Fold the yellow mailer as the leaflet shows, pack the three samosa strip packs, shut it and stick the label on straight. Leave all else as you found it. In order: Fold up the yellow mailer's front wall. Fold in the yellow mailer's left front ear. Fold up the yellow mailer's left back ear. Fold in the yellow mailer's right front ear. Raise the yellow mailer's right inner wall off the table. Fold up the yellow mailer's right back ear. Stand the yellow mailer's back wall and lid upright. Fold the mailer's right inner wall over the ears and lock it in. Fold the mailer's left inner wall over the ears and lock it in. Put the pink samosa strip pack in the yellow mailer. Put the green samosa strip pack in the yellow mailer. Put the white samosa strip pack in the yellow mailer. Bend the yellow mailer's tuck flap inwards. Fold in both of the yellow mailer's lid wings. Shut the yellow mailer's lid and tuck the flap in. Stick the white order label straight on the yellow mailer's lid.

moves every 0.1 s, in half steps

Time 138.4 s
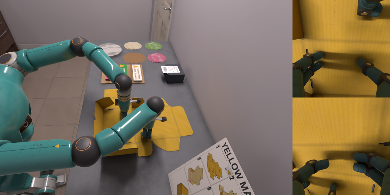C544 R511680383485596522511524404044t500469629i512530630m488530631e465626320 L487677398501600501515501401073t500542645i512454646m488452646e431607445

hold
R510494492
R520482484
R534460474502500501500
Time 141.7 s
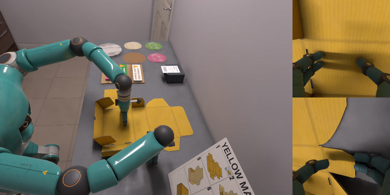C544 R517680354485594532511533406047t500469629i512532630m488533631e464627296 L487677398501600501515501401072t500542645i512453646m488452646e431606445

R497504515518500505500i500502505m500497499
R497496515522500507500i500500505
R498486518522500507500m500494498
R497476522518500505500i500497503m500493498
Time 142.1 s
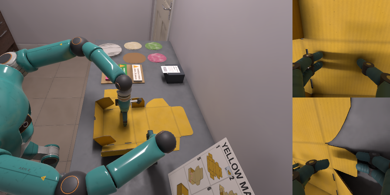C544 R517676355483589543509545411051t500469629i512537634m488536632e463628293 L487677398501600501515501401072t500542645i512453646m488452646e431606445

R496468528i500494500m500491497
R493466536503500502500i500492499m500489497
R491468547496498502500i500491498m500490499
R489472560488498499500i500492497m500490500
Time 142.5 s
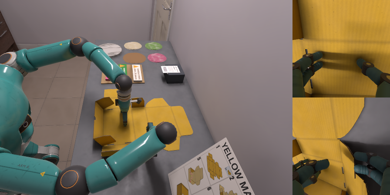C544 R516668361482589542509544411044t500469629i512530633m488529628e464624296 L487677398501600501515501401072t500542645i512453646m488452646e431606445

R489484570484498499500i500494497m500492502
R492492567481498497500i500500498m500496501
R492506562479498496500i500502499m500498502
R493520558478498497500m500500501
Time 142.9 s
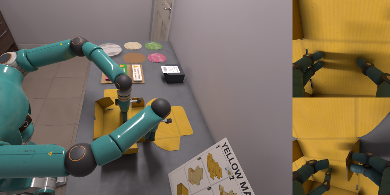C544 R513668375484595528512530405041t500469629i512528631m488525630e465620311 L487677398501600501515501401072t500542645i512453646m488453646e431606445

R494534552482498498500m500501501
R496544545i500501500m500503501
R498548535498500499500m500503501
R501542524m500504500
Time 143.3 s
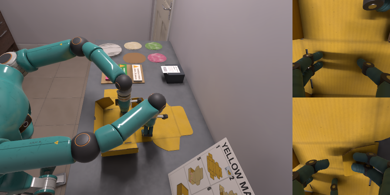C544 R512675383484596522513524404043t500469629i512530631m488527631e465623322 L487677398501600501515501401072t500542645i512453646m488453646e431606445

R502532516
R501516506
Ri500501501
Rm500501500
Ri500501502
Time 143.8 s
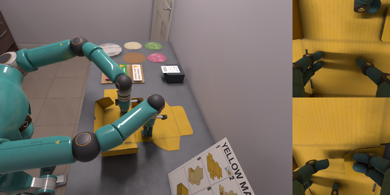C544 R512679385485597522512523404044t500469629i512530629m488530631e465625324 L487677398501600501515501401072t500542645i512453646m488453646e431606445

R503504499t500506500i500497502m500495500 L500520500
R504496493497498501500m500495500 L499510504499500502500
R504486486496498499500i500496502m500495500 L494500506499498502500
R505476482494498498500t500503500i500496501m500495500 L482492505
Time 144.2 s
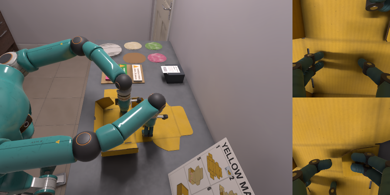C544 R513677383485597519513521403034t500474629i512526630m488525630e465623323 L486677399500600501516501401073t500545645i512455647m488455646e430606446

R504472476492498497500i500495500m500495500 L467488499497498501500
R504478472492500497500t500502500i500495500m500495500 L454490493t500502500i500499500m500500501
R508486469491500496500t500503500i500495500m500495500 L455502492
R509496465491498496500t500503500i500495500m500495500 L466514494
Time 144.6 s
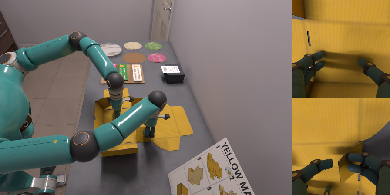C544 R514672376488599512515514402026t500477630i512520631m488519630e465620321 L477676397501600500517500401075t500546645i512455647m488455647e428602451

R508500462489498498500t500503500i500495500m500495500 L479520496
R508504462489500498500t500504500i500495500m500495500 L491524499
R507504471491500496500t500504500i500495500m500495500 L496528499
R506506480492500497500t500504500i500495500m500495500 Lm500501500
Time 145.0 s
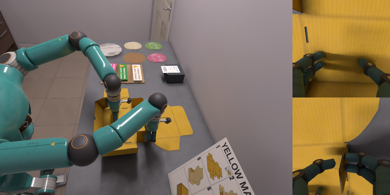C544 R516673369491599505516507401016t500481630i512514631m488513631e465619318 L476677397501600501517501401076t500546645i512454646m488453646e428602451

R505508489496498499500t500504500i500495500m500495500 Li500501500
R506508492496498499500t500504500i500495500m500495500 Lt500500501
R503508492496500499500t500505500i500495500m500495500
R502506494496500499500t500505500i500495500m500495500 Lm500502501
